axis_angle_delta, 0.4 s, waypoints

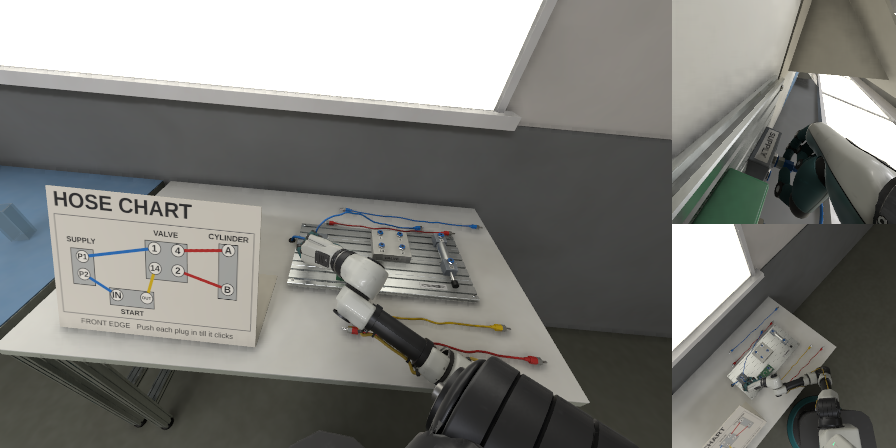R 512 -378 63, 76 -56 -32, 60 80 4, 2, tips 16 35 105, 18 59 108, 6 45 63, -10 43 56, -22 42 51. Base. Head -41 36. Camera 109 -60 565, 55 -53 -65, -65 -76 7

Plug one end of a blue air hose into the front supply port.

position: 0.1 0.0 0.2; rotation: -0.52 0.78 -0.33 0.6; gripper: 1.1; thumb: 0.0 -0.8 0.1; index: -0.1 0.7 0.0; middle: 0.0 0.0 0.3; ring: 0.0 0.0 0.1; little: 0.0 -0.1 0.2
base: 0.0 0.0 0.0
